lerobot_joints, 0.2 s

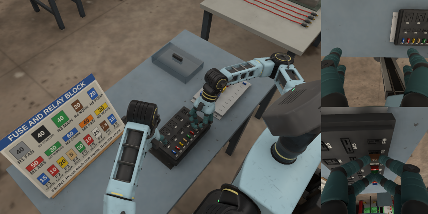R joints 63 56 -67 127 -89 75 68, 368 -81 81, -4 45 -89, -100 1 5, 12, tips 18 -14 130, 19 15 131, -19 5 127, -19 -5 128. L joints 121 57 -92 117 -64 103 -27, 379 202 254, 0 0 -100, 0 -100 0, 112, tips 19 66 131, 19 -66 131, -19 -66 131, -19 66 131. Torso joints 695. Base. Camera 96 441 1026, 39 -42 -82, -75 -66 -2
{"right_j1.pos": 63.2, "right_j2.pos": 55.8, "right_j3.pos": -66.6, "right_j4.pos": 127.0, "right_j5.pos": -88.9, "right_j6.pos": 75.4, "right_j7.pos": 67.8, "right_grip.pos": 11, "right_thumb_x.pos": 18.4, "right_thumb_y.pos": -13.8, "right_thumb_z.pos": 129.9, "right_index_x.pos": 18.6, "right_index_y.pos": 14.7, "right_index_z.pos": 130.5, "right_middle_x.pos": -18.6, "right_middle_y.pos": 4.9, "right_middle_z.pos": 127.4, "right_ring_x.pos": -18.6, "right_ring_y.pos": -4.8, "right_ring_z.pos": 127.5, "left_j1.pos": 121.4, "left_j2.pos": 56.9, "left_j3.pos": -92.3, "left_j4.pos": 116.6, "left_j5.pos": -63.5, "left_j6.pos": 103.4, "left_j7.pos": -27.4, "left_grip.pos": 100, "left_thumb_x.pos": 18.6, "left_thumb_y.pos": 66.1, "left_thumb_z.pos": 131.0, "left_index_x.pos": 18.6, "left_index_y.pos": -66.0, "left_index_z.pos": 131.1, "left_middle_x.pos": -18.6, "left_middle_y.pos": -66.0, "left_middle_z.pos": 131.1, "left_ring_x.pos": -18.6, "left_ring_y.pos": 66.1, "left_ring_z.pos": 131.0, "t1.pos": 694.8, "forward.pos": 0.0, "left.pos": 0.0, "turn_left.pos": 0.0}

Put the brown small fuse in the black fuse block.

{"right_j1.pos": 62.7, "right_j2.pos": 55.7, "right_j3.pos": -66.9, "right_j4.pos": 126.9, "right_j5.pos": -89.5, "right_j6.pos": 75.0, "right_j7.pos": 67.6, "right_grip.pos": 0, "right_thumb_x.pos": 18.4, "right_thumb_y.pos": 9.3, "right_thumb_z.pos": 118.1, "right_index_x.pos": 18.6, "right_index_y.pos": -21.5, "right_index_z.pos": 107.1, "right_middle_x.pos": -18.6, "right_middle_y.pos": -20.1, "right_middle_z.pos": 109.4, "right_ring_x.pos": -18.6, "right_ring_y.pos": 20.6, "right_ring_z.pos": 109.4, "left_j1.pos": 121.4, "left_j2.pos": 56.8, "left_j3.pos": -92.3, "left_j4.pos": 116.5, "left_j5.pos": -63.5, "left_j6.pos": 103.4, "left_j7.pos": -27.5, "left_grip.pos": 100, "left_thumb_x.pos": 18.6, "left_thumb_y.pos": 66.1, "left_thumb_z.pos": 131.0, "left_index_x.pos": 18.6, "left_index_y.pos": -66.0, "left_index_z.pos": 131.1, "left_middle_x.pos": -18.6, "left_middle_y.pos": -66.0, "left_middle_z.pos": 131.1, "left_ring_x.pos": -18.6, "left_ring_y.pos": 66.1, "left_ring_z.pos": 131.0, "t1.pos": 694.8, "forward.pos": 0.0, "left.pos": 0.1, "turn_left.pos": 0.0}
